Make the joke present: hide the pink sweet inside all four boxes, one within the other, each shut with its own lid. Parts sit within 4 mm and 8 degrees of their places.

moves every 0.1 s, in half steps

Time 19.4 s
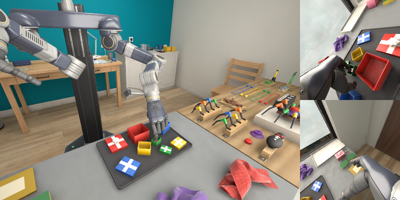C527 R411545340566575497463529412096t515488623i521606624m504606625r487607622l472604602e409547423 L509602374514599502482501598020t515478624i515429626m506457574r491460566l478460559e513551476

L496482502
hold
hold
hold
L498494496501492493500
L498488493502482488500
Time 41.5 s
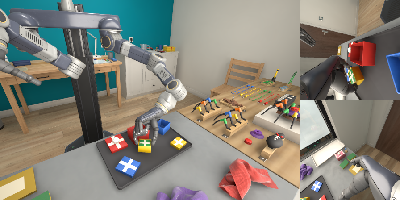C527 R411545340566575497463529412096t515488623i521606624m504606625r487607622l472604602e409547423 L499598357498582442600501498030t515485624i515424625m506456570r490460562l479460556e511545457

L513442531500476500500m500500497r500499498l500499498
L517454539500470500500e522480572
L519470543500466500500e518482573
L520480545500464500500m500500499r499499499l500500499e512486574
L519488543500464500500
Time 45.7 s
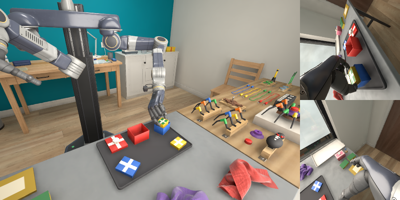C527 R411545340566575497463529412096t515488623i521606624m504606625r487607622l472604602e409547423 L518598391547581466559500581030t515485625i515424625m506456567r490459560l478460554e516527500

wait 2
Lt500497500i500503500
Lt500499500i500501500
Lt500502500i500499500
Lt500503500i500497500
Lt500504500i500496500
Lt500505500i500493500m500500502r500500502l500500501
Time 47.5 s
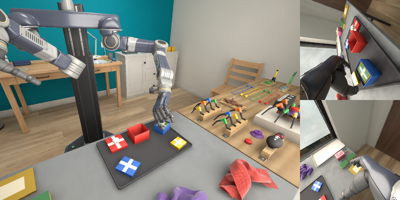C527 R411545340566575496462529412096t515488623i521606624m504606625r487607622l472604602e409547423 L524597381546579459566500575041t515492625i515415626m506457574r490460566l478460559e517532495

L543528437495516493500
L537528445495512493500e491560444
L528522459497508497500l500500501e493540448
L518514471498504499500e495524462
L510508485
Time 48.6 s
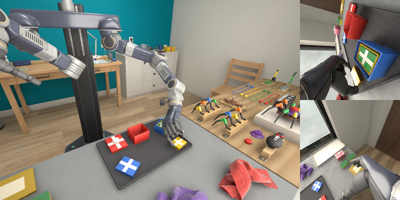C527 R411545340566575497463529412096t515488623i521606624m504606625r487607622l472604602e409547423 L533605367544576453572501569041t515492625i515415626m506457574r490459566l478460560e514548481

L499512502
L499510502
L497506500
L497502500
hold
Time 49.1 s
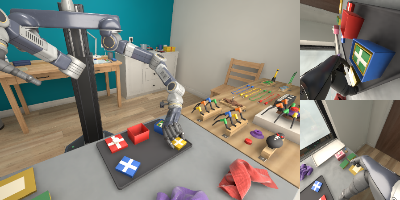C527 R411545340566575497463529412096t515488623i521606624m504606625r487607622l472604602e409547423 L533607367544576453572501569041t515492625i515415626m506457574r490459566l478460560e513550481

hold
Lt500497500i500504500
hold
Lt500497500i500505500
Lt500497500i500505500
Lt500497500i500505500
Lt500499500i500502500
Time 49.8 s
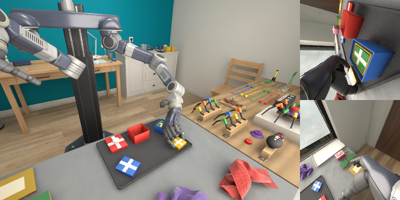C527 R411545340566575497463529412096t515488623i521606624m504606625r487607622l472604602e409547423 L533607367544576453572501569035t515489625i515421626m506457574r490459566l478460560e513550481

Lt501495499i501505499m500500498r500500498l501500498
Lm500500497r500500497
L496496502t500493499i500506499m500500497r500500497l501500497
L496484505i500506500m500500497r500500497
L494468508500498500500m500500497r500500497l500500498
L480454528500494500500t500494500m500500497r500500497l500500498e515456530
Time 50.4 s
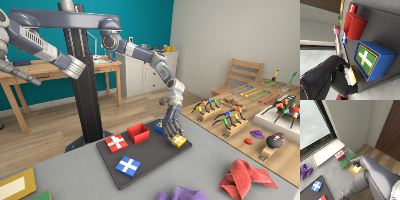C527 R411545340566575497463529412096t515488623i521606624m504606625r487607622l472604602e409547423 L532603369545576453571501570034t515488624i515422626m506456569r490460562l479460556e514548482

L464448548498488499500e518430551
L453450565500486497500m500499498r500499498l500499498
L447460573501484498500
L449476569502484501500
L454492560500488503500
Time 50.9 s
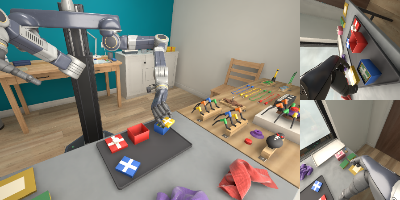C527 R411544340567575497463529412096t515488623i521606624m504606625r487607622l472604602e409547423 L521593387552576460562500579034t515488624i515422626m506455567r490459559l478459554e517524497

L467508540499492502500e490516538
L481516521499494502500
L491512508
hold
hold
hold
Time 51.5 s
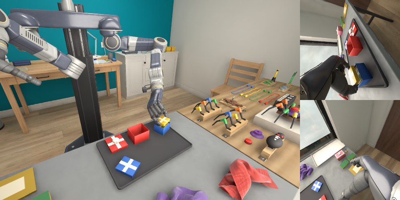C527 R411545340566575497463529412096t515488623i521606624m504606625r487607622l472604602e409547422 L518596391552576461559501581034t515488624i515422626m506455567r490459559l478459554e516529503

L497502500502502501500
L496504499502504501500
L497504497
L497506500
L496504502
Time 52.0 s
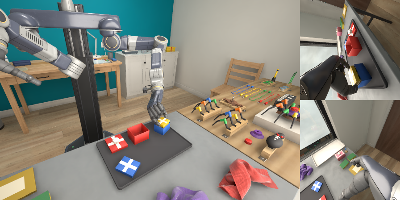C527 R411545340566575497463529412096t515488623i521606624m504606625r487607622l472604602e409547422 L518597391551577461561501580034t515488624i515422626m506455567r490459559l478459554e516526501

L497502503
L497502500
L500502500
L497502500
hold
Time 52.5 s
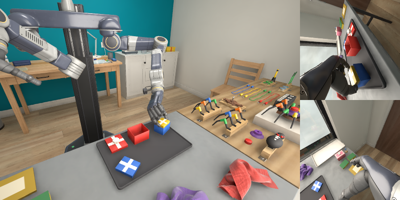C527 R411545340566575497463529412096t515488623i521606624m504606625r487607622l472604602e409547422 L518598391551577461561501580034t515488624i515422626m506455567r490459559l478459554e516527501

L497500500
hold
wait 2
Lt500497500i500503500
Lt501500500i500501500
Lt500502500i500499500
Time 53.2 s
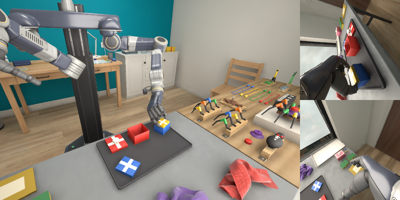C527 R411545340566575497463529412096t515488623i521606624m504606625r487607622l472604602e409547422 L518599390551577461561501580035t515489624i515421626m506455567r490459559l478459554e516528501

Lt500503500i500497500
Lt500504500i500496500
Lt500507500i500491500m500500502r500500502l500500501
Lt500505500i500492500m500501505r500501504l500500502
Lt500502500m500501505r500501505l500500503
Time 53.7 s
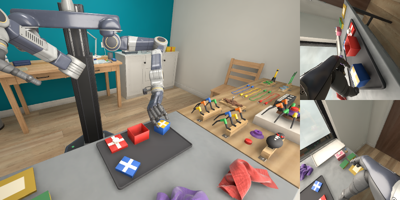C527 R411545340566575497463529412096t515488623i521606624m504606625r487607622l472604602e409547422 L518599390551577461561501580045t515495624i515414626m506456568r490459560l478459554e516528501

Lm500501504l500500502
Lm500500503r500500502l500500502
Lr500500502
Ll500500501
hold
Ll500501501
Ll501502502
L497500503498498499500
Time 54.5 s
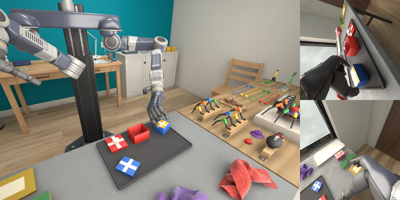C527 R411545340566575497463529412096t515488623i521606624m504606625r487607622l472604602e409547422 L518599390551577461561501580047t515496624i515411626m506456574r490460566l478461559e516528501

L496506505
L496508505500498500500
L497508503500498500500
L499506502
hold
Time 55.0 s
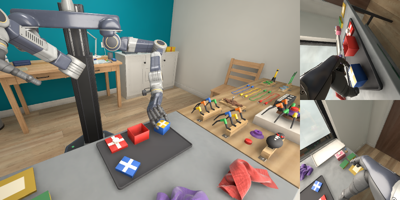C527 R411545340566575497463529412096t515488623i521606624m504606625r487607622l472604602e409547422 L517601391552576461559501581047t515496624i515411626m506456574r490460566l479461560e515533503

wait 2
Lt500495500i501503500
hold
Lt500495500i500503500
Lt500496500i500504500
Lt500496500
Lt500501500i500504500
Lt500497500i500502500r500500499
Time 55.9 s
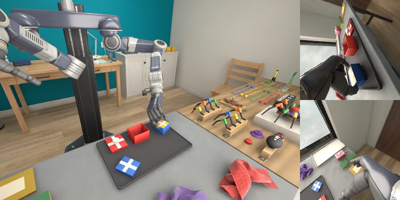C527 R411545340566575497463529412096t515488623i521606624m504606625r487607622l472604602e409547422 L518601391552576461559501581039t515491624i515416626m506456574r490460566l479461560e515533503

Lt500494500i500505500m500500497r500500497l500499498
L496488502i500504500l501500497
L496470502t500494500i500505500m500500497r500500497l501500497
L487450494500504500500m500500497r500500497l500500498
L465436482500512500500m500500497r500500497l500500498
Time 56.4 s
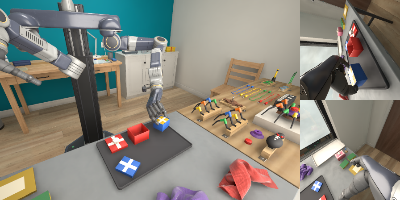C527 R411545340566575496463529412096t515488623i521606624m504606625r487607622l472604602e409547422 L516593390551576460561501579038t515489624i515416626m506456569r490460562l479461556e516527503

L440440469500520500500m500500497r500499498l500499498
L419456458500526500500
L411476454500530500500
L414492457500530500500m500500499r499499499l500499499e509482438
L432504466498522499500e506498445
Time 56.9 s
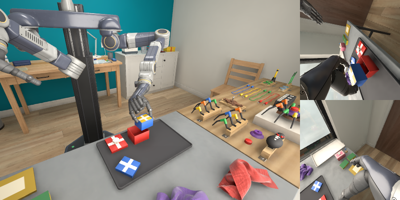C527 R411545340566575497462529412096t515488623i521606624m504606625r487607622l472604602e409547423 L494586379539576449579501562038t515489624i515416626m506456567r490459560l478459554e518516489

L455510479498514499500e503510464
L475510490500508500500
hold
hold
L496498502499500502500
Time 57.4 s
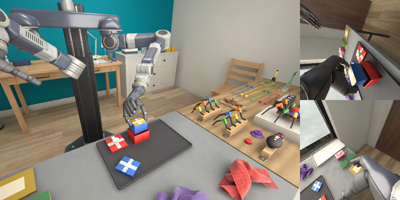C527 R411545340566575497463529412096t515488623i521606624m504606625r487607622l472604602e409547423 L490588376537576447582501558038t515489624i515416626m506456566r490459559l478459554e519517484

hold
hold
hold
L497508503501500498500
L499518504
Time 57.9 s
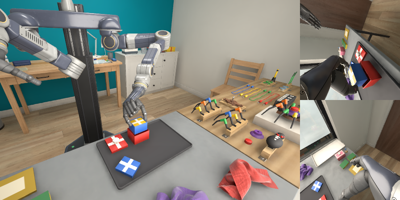C527 R411545340566575497463529412096t515488623i521606624m504606625r487607622l472604602e409547423 L490589377537576447582501558038t515489624i515416626m506456566r490459559l478459554e519518484

L499528504
L500532503
L499528502
L496518502
L496508502
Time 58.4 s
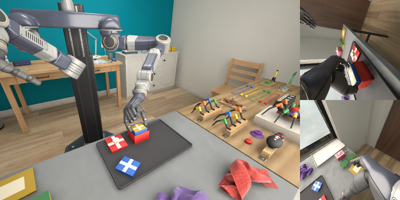C527 R411545340566575497463529412096t515488623i521606624m504606625r487607622l472604602e409547423 L490596377537576447582501558038t515489624i515416626m506456566r490459559l478459554e519524484

hold
hold
Lt500496500i500504500
Lt500499500i500501500
Lt500501500i500499500
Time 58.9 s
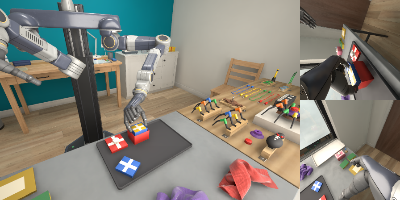C527 R411545340566575497463529412096t515488623i521606624m504606625r487607622l472604602e409547423 L491596377537576447582501558039t515490625i515415626m506456566r490459559l478459554e519524484

Lt500502500i500498500
Lt500503500i500497500
hold
Lt500503500m500500504r500500502l500500502
Lm500500506r500501505
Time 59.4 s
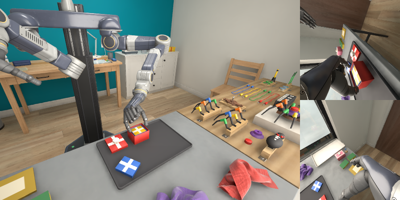C527 R411545340566575497463529412096t515488623i521606624m504606625r487607622l472604602e409547423 L491596377537576447582501558044t515493625i515412626m506456569r490459561l478459555e519524484

L497496500m500500506
L495488496t500501500r500501503l500500502
L493480487501496498500m500500502r500500502
L487480462501486498500e497560482
L484486433500474500500l500500501e487606456
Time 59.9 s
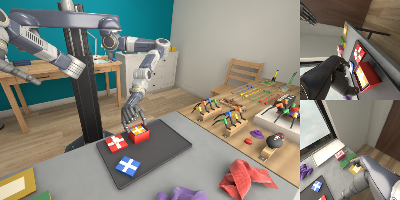C527 R411544340566575496463529412096t515488623i521606624m504606625r487607622l472604602e409547423 L489593371541577450577500563045t515494625i515412626m506457574r490460565l478459557e518529482

L487496415498466499500r500500501
L486506406498464499500
L483514404500462500500l501501501
L480520407501464498500
L481526415500468497500
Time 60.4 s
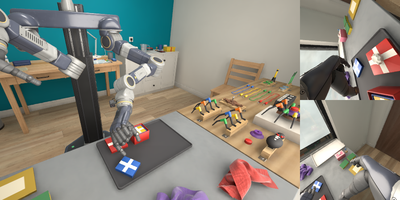C527 R411545340566575496462529412096t515488623i521606624m504606625r487607622l472604602e409547423 L486597346555577467552499585045t515495625i515412626m506456574r490460566l478460559e508551457

L484532428498472499500e448522415
L489532453498482499500l500501501
L493524477498492499500
L496514492
Ll501500500
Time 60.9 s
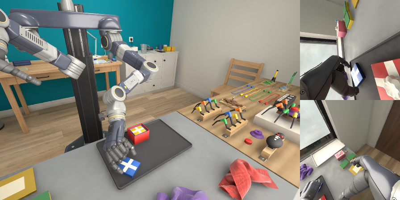C527 R411545340566575496463529412096t515488623i521606624m504606625r487607622l472604602e409547423 L484603337558577474542500591045t515495625i515412626m506456574r490460566l478461559e499555444

hold
hold
L497502500498500499500t500498500i500501500
L497508500496500499500t500495500i500505500m500500498r500500497l500500498
L497514503t500499500i500501500m500500501r500500499l500500501
L499516504t500501500i500499500m500500501r500500501l500500501
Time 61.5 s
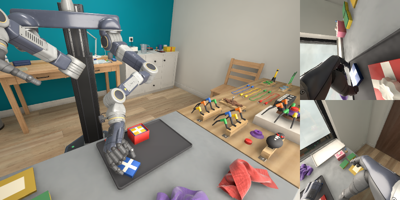C527 R411545340566575497463529412096t515488623i521606624m504606625r487607622l472604602e409547423 L484606337559576472542501591041t515492625i515415626m506457574r490460565l479461559e499557445

L499512502r500500501
L497508500
hold
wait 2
L499498502t500496500i500504500
hold
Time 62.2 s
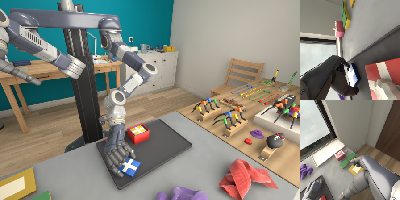C527 R411545340566575497463529412096t515488623i521606624m504606625r487607622l472604602e409547423 L484607337559576472542501591042t515493625i515414626m506456574r490460566l479461560e498558445

Lt500496500i500504500
Lt500497500i500504500
Lt500497500i500504500
Lt500497500i500504500
Lm500500499l500500499
Lt500495500i501505500m500500497r500500497l500500497
L499490502l501500497
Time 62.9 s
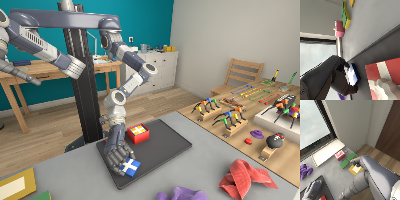C527 R411545340566575497463529412096t515488623i521606624m504606625r487607622l472604602e409547423 L484607337559576472542501591036t515489625i515419626m506456573r490460565l478461559e498558445

L497474503500498500500t500494499i500506499m500500497r500500497
L498462512500490500500m500500497r500500497l501499498
L501458524500480500500m500500497l500500498
L504460537500472500500i501505500m500500497r500499498l500499498
L505466542500466500500e497500497
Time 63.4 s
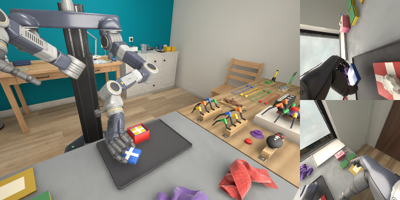C527 R411545340566575497463529412096t515488623i521606624m504606625r487607622l472604602e409547423 L485598343562576482526501596035t515488624i515420625m506456568r490460560l479460555e499557446

L505474545498462499500e493502492
L503480544500462497500m500500499r500499499l500500499e490504490
L505486545501462498500e489506488
L505488545500462500500e489506488
L504490547500462500500
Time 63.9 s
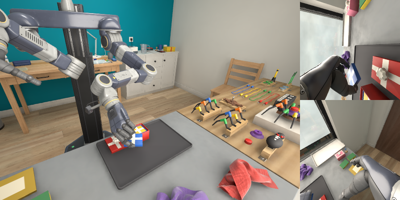C527 R411545340566575497463529412096t515488623i521606624m504606625r487607622l472604602e409547423 L487594356564576504491502600035t515488624i515420626m506456567r490459559l478460554e497558444

L505490545501462498500
L506492546501462498500
L506496546500462500500
L505498545500462500500
L508500545501462498500
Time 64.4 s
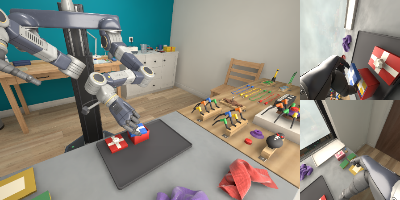C527 R411545340566575497463529412096t515488623i521606624m504606625r487607622l472604602e409547423 L489593369559576527456502590035t515488624i515420626m506456567r490459559l478460554e494561443

L507502539501466498500e490502490
L505506529503476500500
L501506518503486500500t501494500
L498504509500494500500
hold
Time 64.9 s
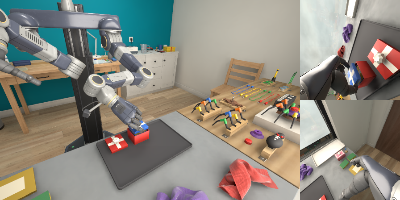C527 R411545340566575497463529412096t515488623i521606624m504606625r487607622l472604602e409547423 L490594375554576537442501582035t515488624i515419626m506456567r490459559l478460554e492563442

hold
L499500502
L500504500500502500500
L500506500
L499506502
L499506502
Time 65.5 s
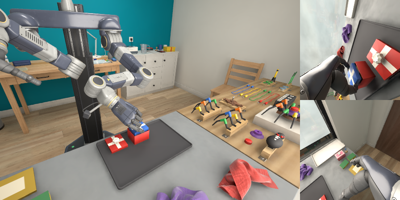C527 R411545340566575497463529412096t515488623i521606624m504606625r487607622l472604602e409547423 L491596375554576536443501582035t516488624i515419626m506456567r490459559l478460554e492563442

L499504502
L497502503
L497502503
hold
hold
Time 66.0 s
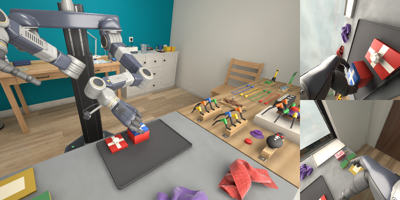C527 R411545340566575497463529412096t515488623i521606624m504606625r487607622l472604602e409547423 L490597375554576536443501582036t515488624i515419626m506456567r490459559l478460554e492564443

hold
Lt500497500i500503500
Lt500499500i500501500
Lt500502500i500498500
Lt500503500i500497500
Lt500504500i500496500
Lm500500501r500500501l500500501
Li500498500m500500504r500501503l500500502
Lm500500506r500501505l500500503
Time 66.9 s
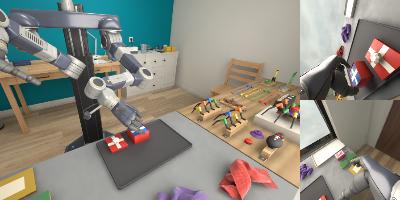C527 R411545340566575497463529412096t515488623i521606624m504606625r487607622l472604602e409547423 L490597375554576536443501582042t515493624i515415626m506456568r490459561l478460555e492564443

L497494500m500500505l500500503
L496486502m500500503
L487482497500508500500m500500502r500500502l500500502
L470486489500518500500
L457492483500524500500
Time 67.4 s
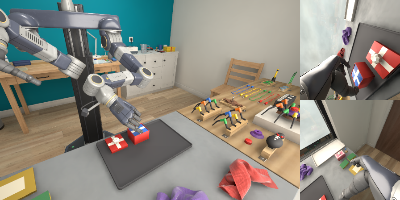C527 R411545340566575497463529412096t515488623i521606624m504606625r487607622l472604602e409547423 L489594374555576534447501584042t515493624i515414626m506457574r490460565l478460558e492563442

L449500480500530500500l501501501
L448506479500532500500e497498495
L448512479502532501500e497498495
L448514479502532501500e497500495
L449520480499532502500e495502496
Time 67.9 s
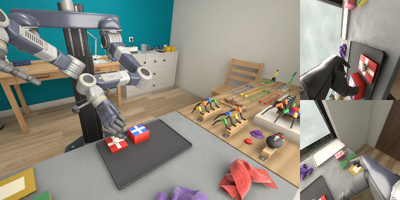C527 R411545340566575497463529412096t515488623i521606624m504606625r487607622l472604602e409547423 L474596367563576516475500597042t515493624i515414626m506457574r490460566l479461559e491563440

L457520483499526502500e496504499
L472518490500516500500
L485512496500508500500
hold
L499500502
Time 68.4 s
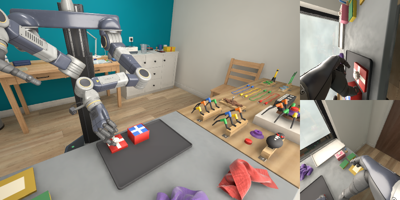C527 R411545340567575497463529412096t515488623i521606624m504606625r487607622l472604602e409547423 L468600364564576507489501599042t515493624i515414626m506457574r490460566l479461559e490564440

hold
hold
L500502503t500492500i500507500
L500508503t500488500i500511500
L499514502500502500500t500489500i500511500
L499516502t500490500i500505500
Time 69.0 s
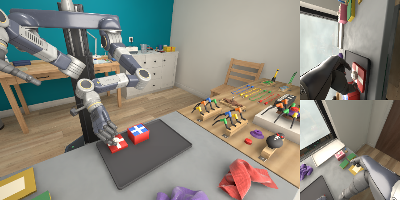C527 R411545340566575497463529412096t515488623i521606624m504606625r487607622l472604602e409547423 L468602364564577506490500599027t516483624i515424626m506457574r490460566l479461559e490565441

L499512502t499498500i500506500
L499506502t500498500
L497502500t500501500i500502500
Lt500494499i500506499m500500498r500500498l500500499
Lt500497500i500501500m499500500r499500500l500500501
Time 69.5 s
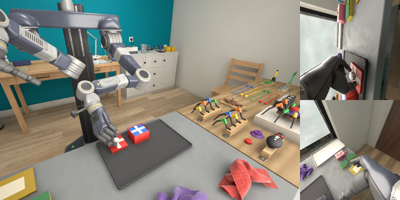C527 R411545340566575497463529412096t515488623i521606624m504606625r487607622l472604602e409547423 L468604364564577506490501599017t515477624i515432625m507457573r490460565l479461559e489565441

Lt500497499i500504499r499500500l501500500
Lt500498500i500504500m500500501r500500501l500500501
Lt500497500
Li500504501
Lt500501500i500501500
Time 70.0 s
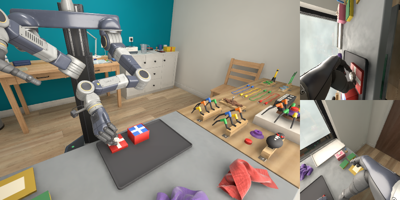C527 R411545340567575497463529412096t515488623i521606624m504606625r487607622l472604602e409547423 L468604364564577506490501599014t515474624i515435626m506457574r490460566l478461560e489565441

Lt500497499i500505498m500500499r500500499l501500499
Lt501495499i501505498m500500497r500500497l501500497
L499496502t501493499i501505499
L499484502m500500497r500500497l500500497
L500468503500502500500t500495499i500505499m500500497r500500497
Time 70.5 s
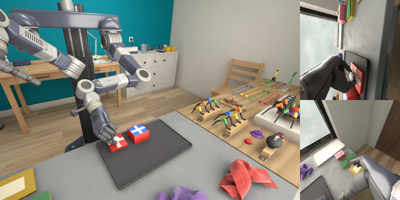C527 R411545340566575497463529412096t515488623i521606624m504606625r487607622l472604602e409547423 L468602364564577506490500600012t515474624i516436625m506456570r490460562l479461556e490565441

L503454505500512500500m500500497l500500498
L507448508500524500500m500500497r500499498l500499498
L510456510500532500500e544478535
L513468513500534500500e546478545
L513478513500536500500r500499499e543482552
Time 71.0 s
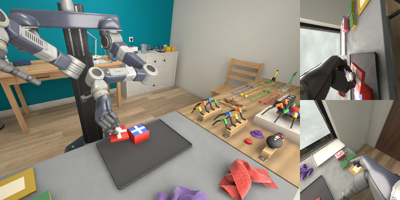C527 R411544340567575497463529412096t515488623i521606624m504606625r487607622l472604602e409547423 L471592366563577490516501599013t515474624i515436625m507456567r490459560l478460554e499560448

L513482513500538500500e539484557
L513486513500538500500e538484561
L514488511499536502500e535478559
L514492511499536502500
L514494511500536500500
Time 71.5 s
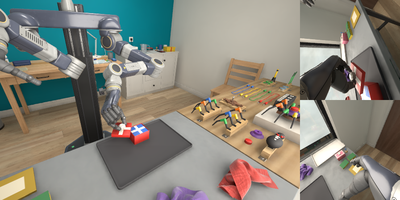C527 R411545340566575497463529412096t515488623i521606624m504606625r487607622l472604602e409547423 L474589368556577468549501587013t515474624i515436625m507456567r490458559l478460554e509555464

L516496513500536500500
L516494513500538500500
L516496513502538501500
L516498513502538501500
L514500511500536500500e524406522
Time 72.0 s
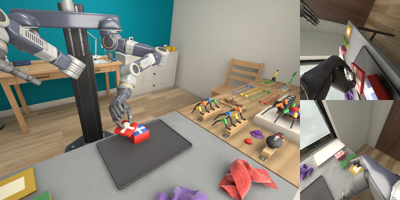C527 R411545340566575497463529412096t515488623i521606624m504606625r487607622l472604602e409547423 L479588371541577451576500565012t515474624i515436625m507456567r490458559l478460554e516540477

L513500513500534500500e516390503
L514500511500530500500e508406496
L515500507500526500500e502468507
L512500507500524500500e498540524
L511502512500530503500e492586535
